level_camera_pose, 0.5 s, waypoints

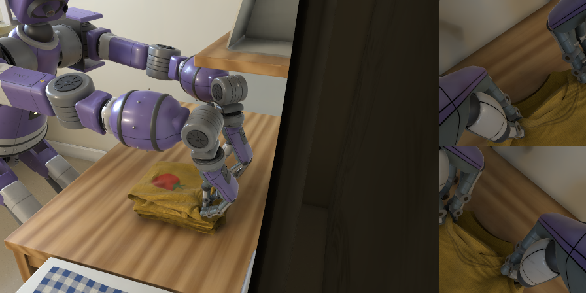R -15 519 658, -45 87 20, 89 46 -4, 0, tips 14 49 122, 22 47 125, 2 49 126, -13 47 122. L 20 520 775, -47 88 3, -81 -44 38, 0, tips 16 -38 126, 22 -52 126, 6 -50 126, -13 -47 122. Base. Camera 592, 2 49 87, 100 -3 0
R496630414455587520589546496000t500500500i500500500m500500500r500500500 L505630444453588503419456538000t500500500i500500500m500500500r500500500 B500500500

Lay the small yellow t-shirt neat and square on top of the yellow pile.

R495625415462590519592540496000t506530482i496481490m503487492 L504625444458591500417461539000t504457477i495526487m499512493
